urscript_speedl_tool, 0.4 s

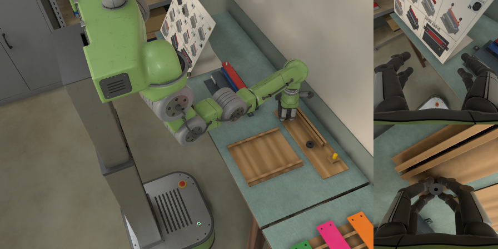R 321 1127 918, 0 100 0, -3 0 -100, 6, tips 18 -10 147, 18 11 147, -18 12 147, -18 -10 148. L -127 1044 1159, 25 62 75, 95 0 -32, 101, tips 18 59 146, 18 -58 147, -18 -58 146, -18 59 147. Base. Camera 1999, -6 78 62, 100 8 0

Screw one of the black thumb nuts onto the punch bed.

speedl(in_tool([-0.009, -0.009, -0.022, 0.00, 0.00, -0.07]), a=5) # right
rq_move(255) # right
set_thumb([0.000, 0.016, -0.010]) # right
set_index([0.000, -0.021, -0.011]) # right
set_middle([0.000, -0.026, -0.013]) # right
set_ring([0.000, 0.018, -0.011]) # right
speedl(in_tool([0.000, 0.000, 0.000, 0.00, 0.00, 0.00]), a=5) # left
rq_move(50) # left
set_thumb([0.000, 0.000, 0.000]) # left
set_index([0.000, 0.000, 0.000]) # left
set_middle([0.000, 0.000, 0.000]) # left
set_ring([0.000, 0.000, 0.000]) # left
set_base([0.000, 0.000, 0.000])
